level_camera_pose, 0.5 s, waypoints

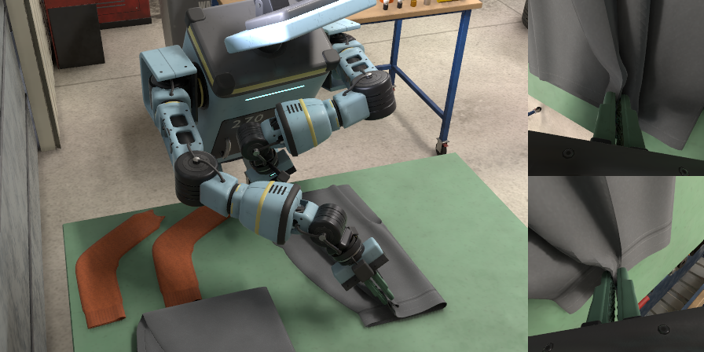R 259 1052 1009, 62 75 -25, 78 -57 25, 5. L 53 1047 1359, 39 90 17, -86 43 -27, 4. Base. Camera 1091, 0 59 81, 100 0 0
R565763502562575475578443525005 L513762590539590517414543473004 B500500500

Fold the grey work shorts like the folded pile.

R563763501569569478572435524000 L509762589537591519413542472000
